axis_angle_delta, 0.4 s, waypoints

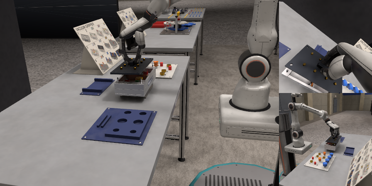R 580 15 145, 0 0 -100, 100 -1 0, 10, tips 22 51 176, 33 82 178, 9 82 178, -14 60 79, -31 59 72. Base. Camera 251 1203 468, 23 -90 -37, -97 -23 -4

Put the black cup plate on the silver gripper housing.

position: -1.4 0.1 -1.1; rotation: -0.98 -0.21 0.01 0.5; gripper: 0.0; thumb: 0.3 3.0 -1.2; index: -0.3 -1.5 -0.6; middle: -0.1 -1.6 -0.7; ring: 0.0 0.0 0.0; little: 0.1 0.0 0.0
base: 0.0 0.0 0.0
